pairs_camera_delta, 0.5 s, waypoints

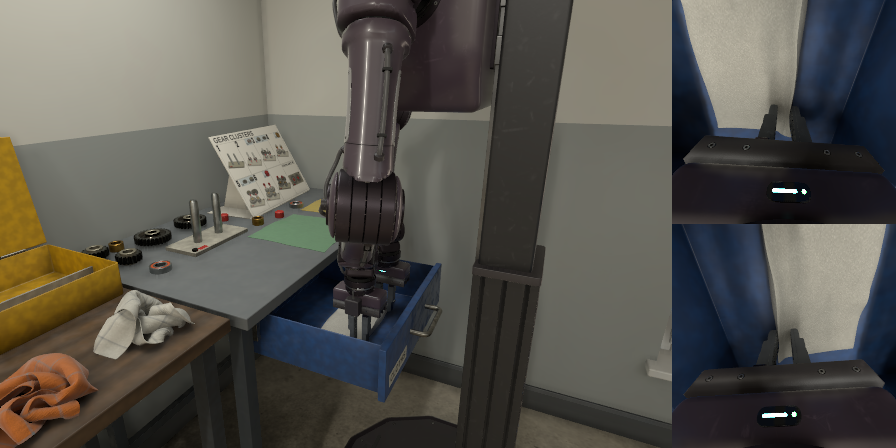R 127 209 1093, 1 94 33, -89 -15 43, 18. L 53 256 959, 1 95 32, 89 14 -43, 18. Base. Camera 1237, -1 -95 -32

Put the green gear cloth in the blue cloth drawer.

R: position x=+16 y=-37 z=-22 rotation rx=-0.3 ry=+0.2 rz=-0.5 | L: position x=+17 y=-37 z=-22 | base forward=+0 left=+0 turn_left=+0.0
